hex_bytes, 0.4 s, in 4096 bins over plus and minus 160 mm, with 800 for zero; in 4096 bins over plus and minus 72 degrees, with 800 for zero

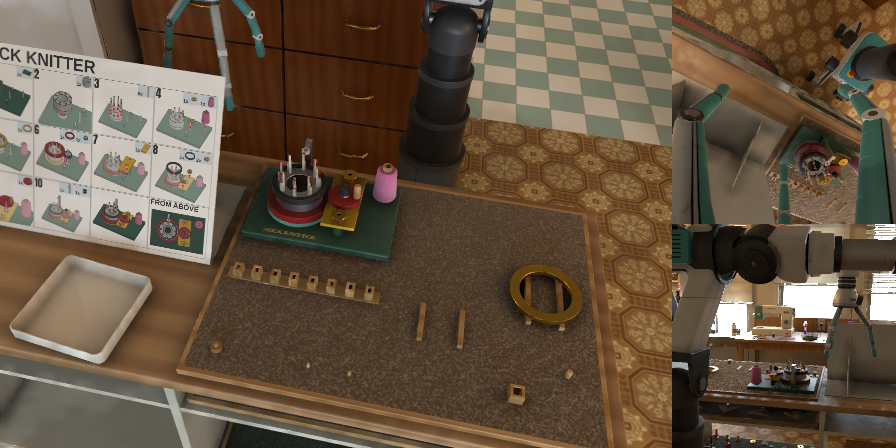R -180 598 927, 0 100 0, 97 0 -22, 175, tips 0 -96 200, 83 48 200, -83 48 200. Base. Camera 1583, 3 72 69, 100 -4 0

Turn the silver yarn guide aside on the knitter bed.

7E78487EF7FE80445E3048008E280273F7968038C17968038017FC800
